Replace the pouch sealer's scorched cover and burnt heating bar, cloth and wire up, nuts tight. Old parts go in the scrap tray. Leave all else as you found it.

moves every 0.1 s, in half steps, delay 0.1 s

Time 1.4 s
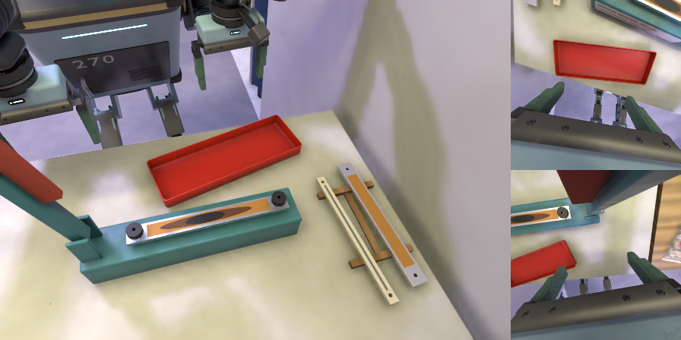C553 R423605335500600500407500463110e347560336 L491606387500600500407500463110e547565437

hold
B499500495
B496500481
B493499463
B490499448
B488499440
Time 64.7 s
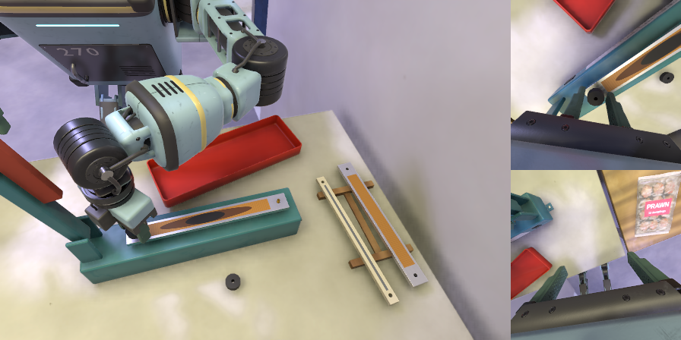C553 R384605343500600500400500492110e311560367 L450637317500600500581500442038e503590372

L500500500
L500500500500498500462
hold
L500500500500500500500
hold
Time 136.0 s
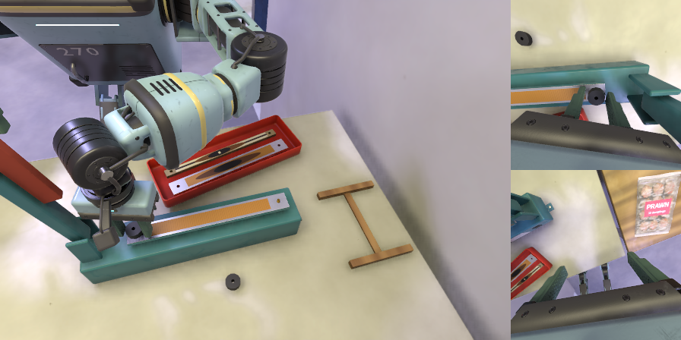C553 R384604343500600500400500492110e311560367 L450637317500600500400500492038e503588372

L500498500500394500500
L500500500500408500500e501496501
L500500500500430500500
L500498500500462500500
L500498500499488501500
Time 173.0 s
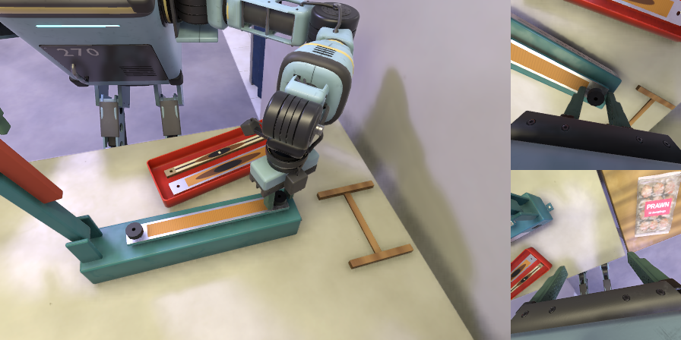C553 R384605343500600500400500492110e311561367 L516637336500600500579500561038e541590408

L500500500500390500500
L500500500500390500500e500496500
L500500500499390499500
L500498500499390499500
L500500500499390499500e500498500
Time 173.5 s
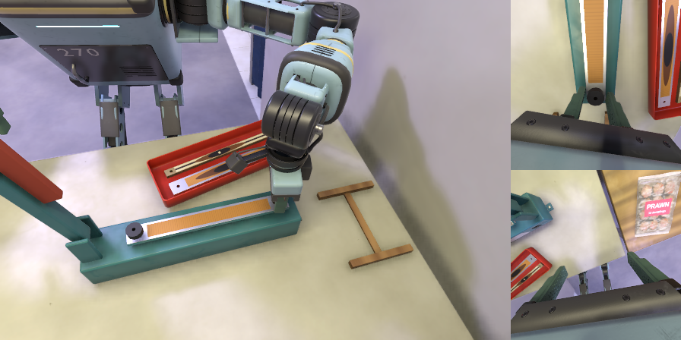C553 R384605343500600500400500492110e311561367 L516637336500600500487500599038e541590408

L500500500500390500500
L500500500499390501500
L500500500499390499500e500498500
L500500500499388499500
L499500499497390500500
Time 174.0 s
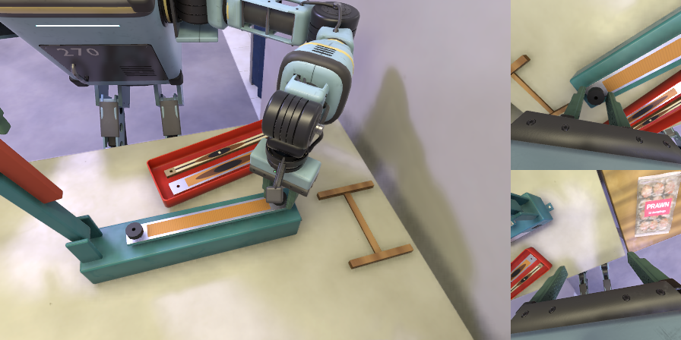C553 R384604343500600500400500492110e311560367 L516637336500600500408500539038e541590408

L500500500500390500500e500496500
L500500500500390500500
L500500500500390500500
L500500500499390499500e500498500
L500500500499390499500
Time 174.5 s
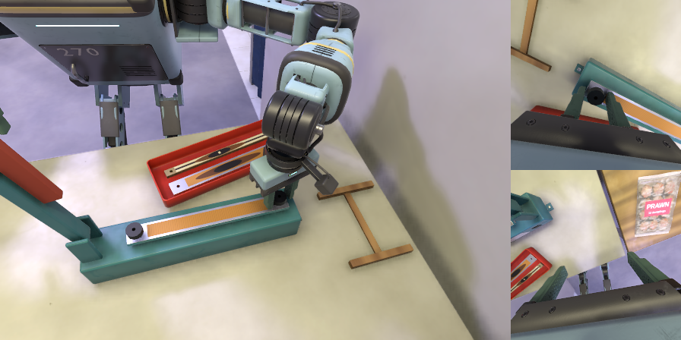C553 R384605343500600500400500492110e311560367 L516637336500600501420500440038e541590408

L500500500497390500500
L500500500499390501500e501494501
L500500500500390500500
L500498500499390499500
L500500500499390499500
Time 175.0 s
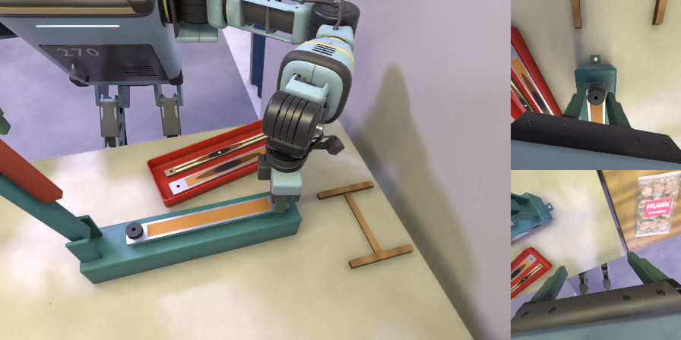C553 R384605343500600500400500492110e311561367 L516637336500600500512500401038e541589408

L501500501500394500500
L500500500500414500500e500494500
L500500500499440499500
L500498500499470499500
L500500500
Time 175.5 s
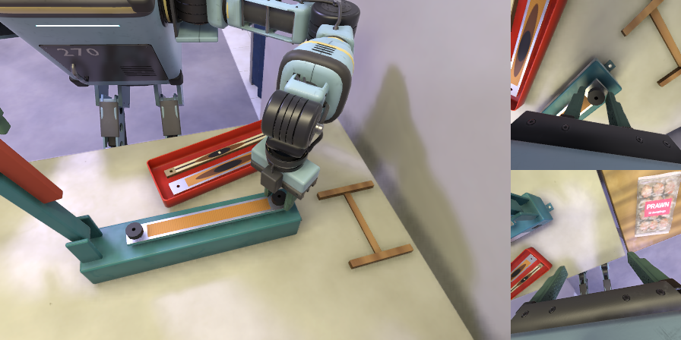C553 R384605343500600500400500492110e311560367 L516637336500600500578500437038e541589408

hold
L500500500500500500462
hold
hold
L500500500
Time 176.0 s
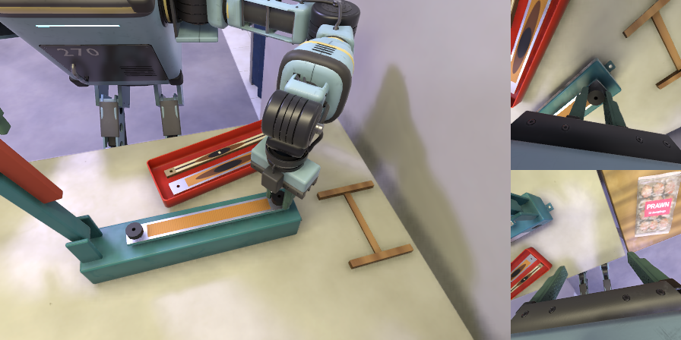C553 R384605343500600500400500492110e311561367 L516637336500600500579500439028e541589408

L500500500500504500500
L500500500500522500500
L500500500501546501500
L500500500501576501500
L500500500501600501500
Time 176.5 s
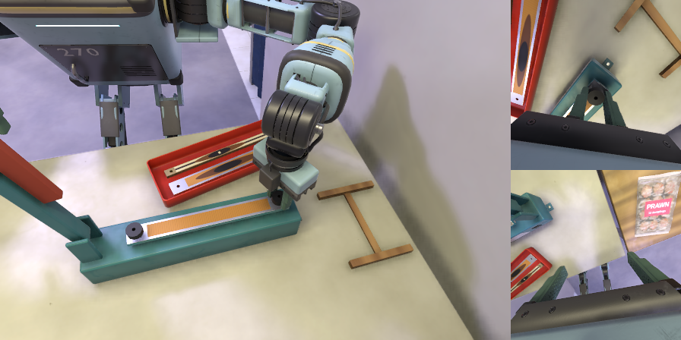C553 R384605343500600500400500492110e311561367 L516637336500600500561500421028e541589408

L500500500501608501500e500496500
L500500500501610501500
L500500500503610500500
L500500500503610500500
L499500501503610500500e499496496
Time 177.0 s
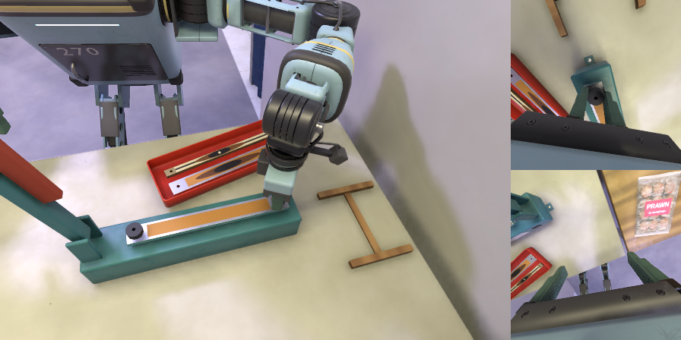C553 R384605343500600500400500492110e311560367 L516637336500600499464499407028e541590408

L499500501504610499500
L499500501504610499500
L500500500504610499500
L500500500504610499500e496498493
L500500500503612497500
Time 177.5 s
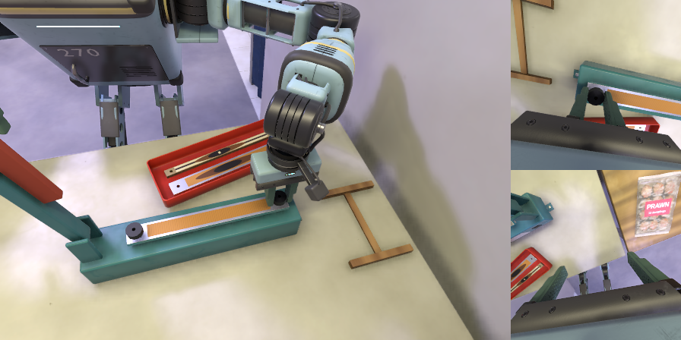C553 R384604343500600500400500492110e311561367 L516637336499600499401499483028e541590408

L500500500501612499500
L500500500501610499500e500498500
L500500500501610499500
L500500500501610499500
L500500500501610499500
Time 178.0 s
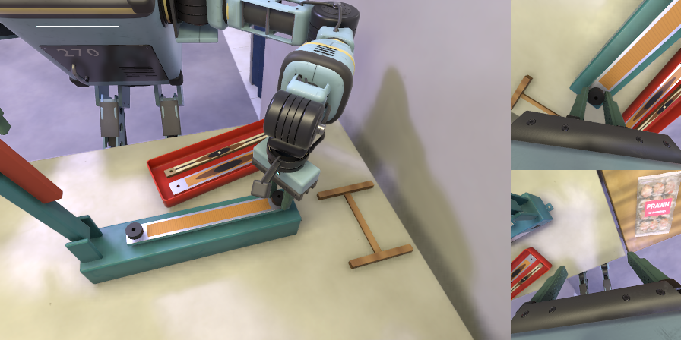C553 R384605343500600500400500492110e311561367 L516637336499600500436499577028e541590408

L500500500501610499500e499496499
L500500500501610499500
L500500500501610499500
L500500500501610499500
L500500500500612500500e500496500
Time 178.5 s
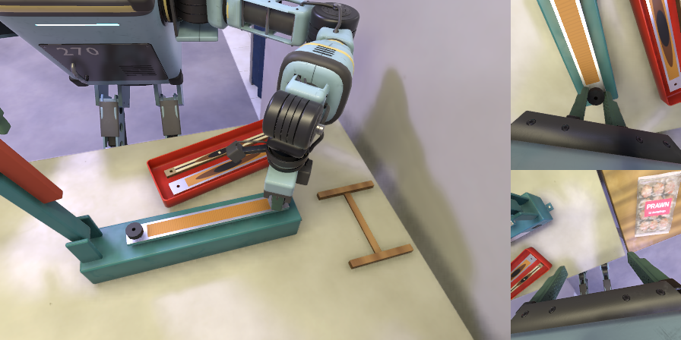C553 R384605343500600500400500492110e311560367 L516637336500600500534500594028e541591408

L500500500501612499500
L500500500501610499500
L500500500501610499500
L500500500501606499500e499498496
L500500500501586499500
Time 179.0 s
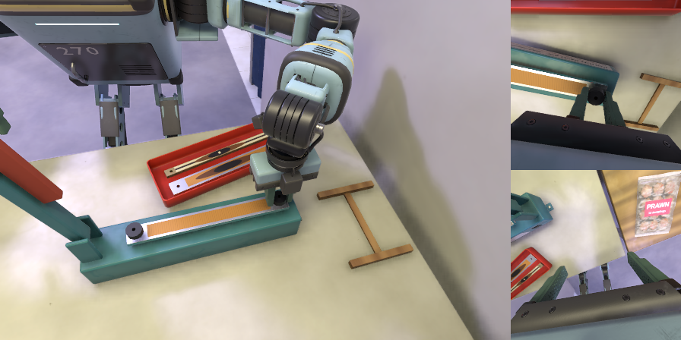C553 R384605343500600500400500492110e311560367 L516637336500600500598500518028e541591408

L500500500501562499500
L500500500501534499500
hold
hold
L500500500501498499510
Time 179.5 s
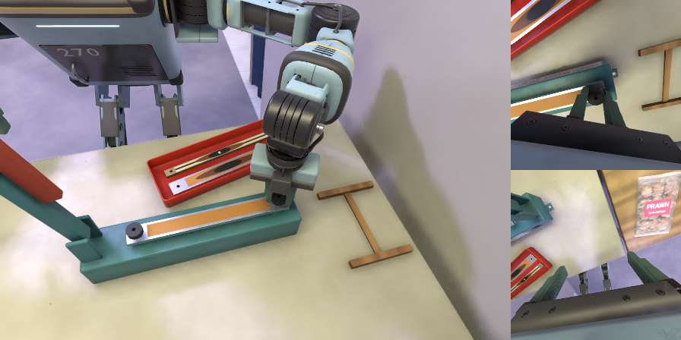C553 R384604343500600500400500492110e311561367 L516637336500600499598500479028e541591408

L500500500501492499500
L500500500501474499500
L500500500500454500500
L500500500499426499500e500494500
L500500500499402499500
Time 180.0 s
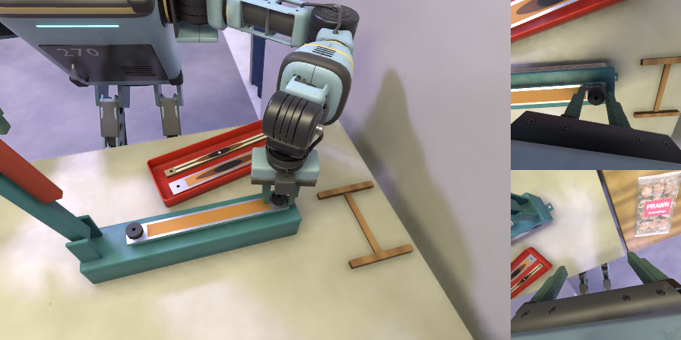C553 R384605343500600500400500492110e311561367 L516637336500600500600500506038e541591408

L500500500500392500500
L500500500500390500500
L500500500499390499500e500496500
L500500500499390499500
L500500500497390500500
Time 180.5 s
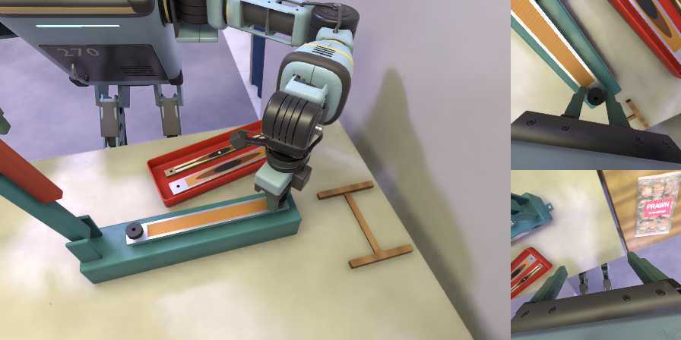C553 R384605343500600500400500492110e311561367 L516637336500600500548500588038e541591407

L500502500500390500500e500496500
L500500500500390500500
L500498500499390499500
L500500500499390499500
L500500500499390501500e500496500
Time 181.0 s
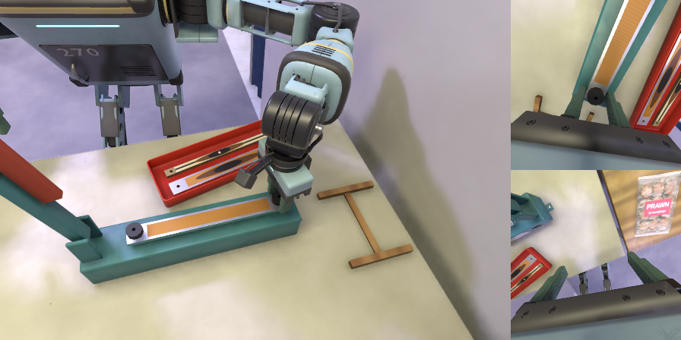C553 R384605343500600500400500492110e311561367 L516637336501600500448500585038e541590408

L500500500499390501500
L500500500500390500500
L500502500500390500500e500498500
L500500500499390499500
L500498500499388499500
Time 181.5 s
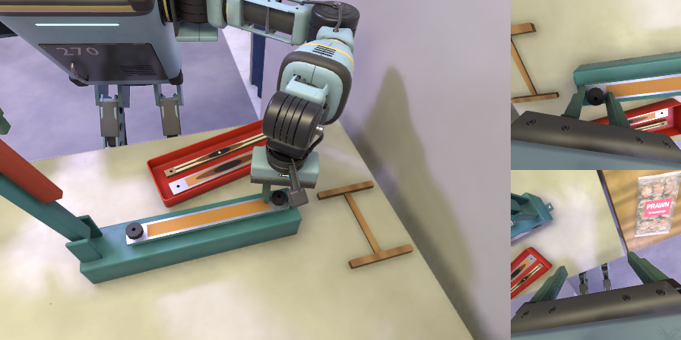C553 R384605343500600500400500492110e311560367 L516637336500600500400500498038e541590408

L500500500500390500500
L500500500500390500500e500496500
L500500500499390499500
L500500500497390500500
L500500500499390501500e501496501
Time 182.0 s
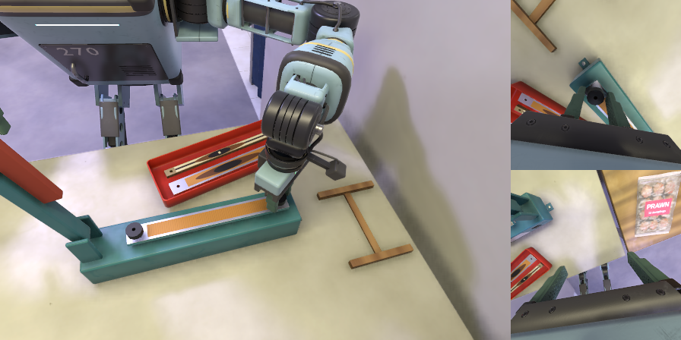C553 R384605343500600500400500492110e311560367 L516637336500600500451500413038e541590408

L500500500500390500500
L500500500499390499500
L500500500499390499500
L501500501500394500500e500496500
L500500500500414500500
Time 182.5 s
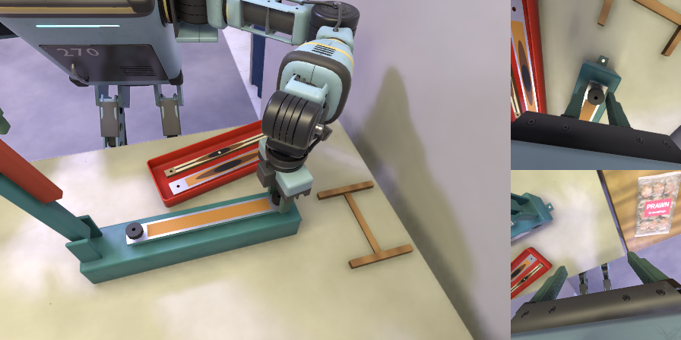C553 R384604343500600500400500492110e311561367 L516637336500600500550500414038e541590408

L500500500499440499500
L500502500499468499500
hold
hold
L500498500500502500462
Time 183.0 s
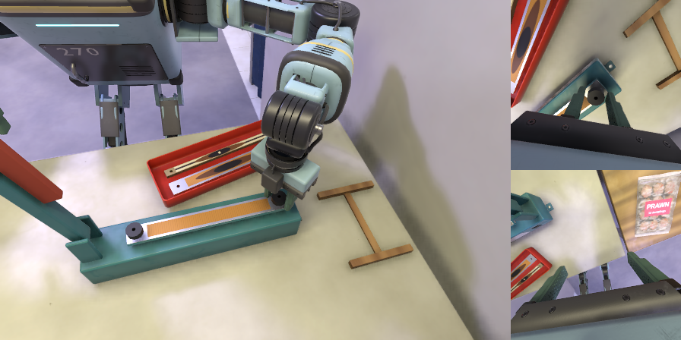C553 R384605343500600500400500492110e311560367 L516637336500600500579500439038e541589408

hold
hold
hold
L500500500500504500500
L500500500501522501500
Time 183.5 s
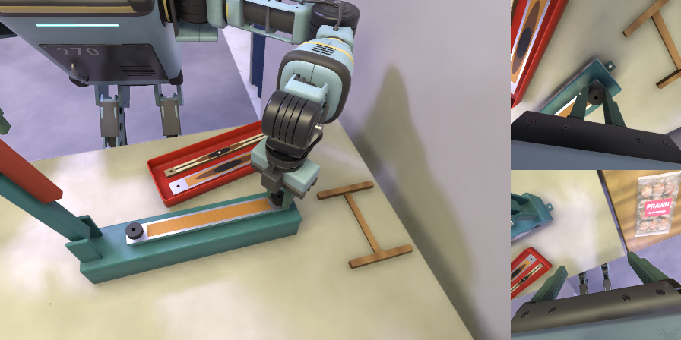C553 R384605343500600500400500492110e311560367 L516637336500600500578500438027e541589408

L500500500501546501500
L500500500501576501500e500496500
L500500500501598501500
L500500500501608501500
L500500500503610500500
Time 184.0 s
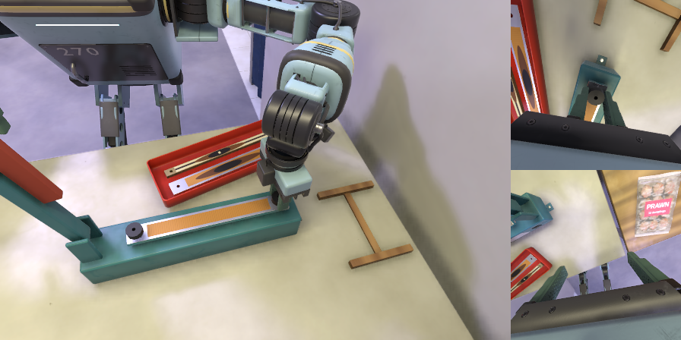C553 R384605343500600500400500492110e311560367 L516637336500600499526499403027e541589408

L500500500503610500500e500498500
L500500500503610500500
L500500500503610500500
L500500500503610500500e497498494
L500500500501610499500
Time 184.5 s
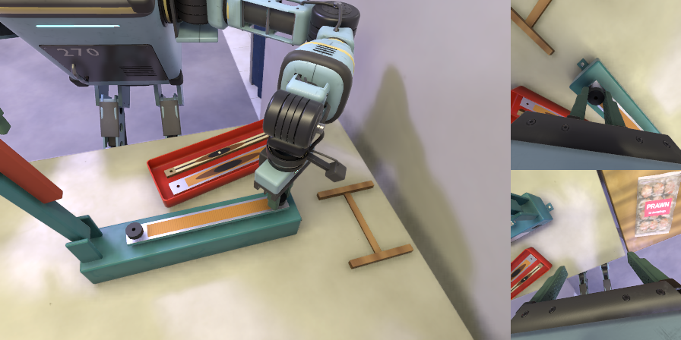C553 R384605343500600500400500492110e311561367 L516637336499600499430499429027e541590408

L500500500501612499500
L500500500501612499500
L500500500501610499500e499496499
L500500500501610499500
L500500500501610499500
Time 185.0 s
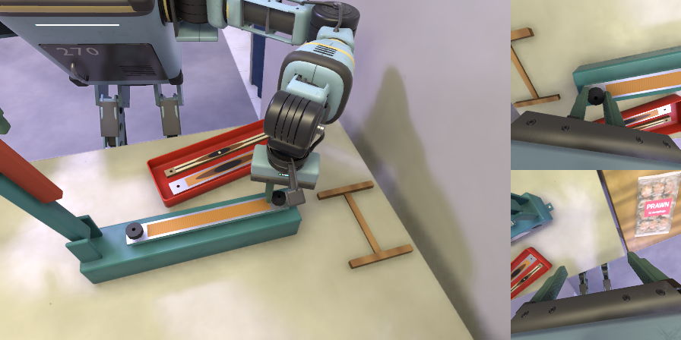C553 R384604343500600500400500492110e311560367 L516637336499600500403499525027e541590408

L500500500501610499500
L500500500501610499500e500498500
L500500500500610500500
L500500500500610500500
L500500500503610500500e500498500
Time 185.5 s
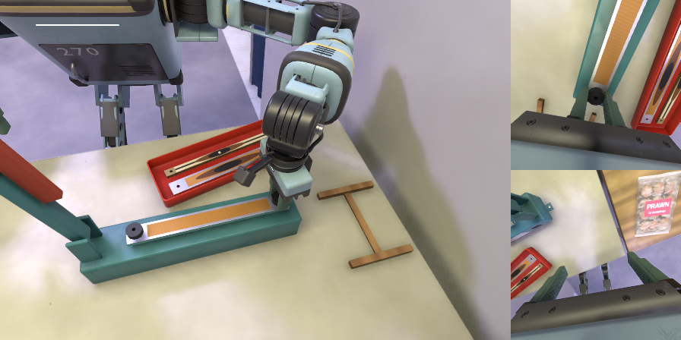C553 R384605343500600500400500492110e311560367 L516637336500600500473500596027e541590408

L500500500503612500500
L500500500503612500500
L500500500503610500500
L500500500501610499500e499496499
L500500500501610499500
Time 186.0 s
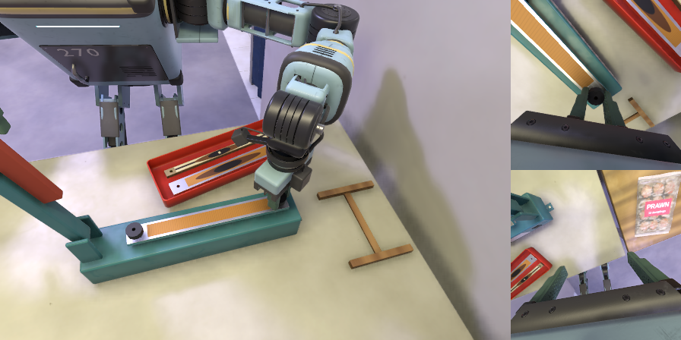C553 R384605343500600500400500492110e311561367 L516637336500600500570501572027e541591408

L500500500501610499500
L500500500501606499500
L500500500501588499500e500496500
L500500500501562499500
L500500500501532499500
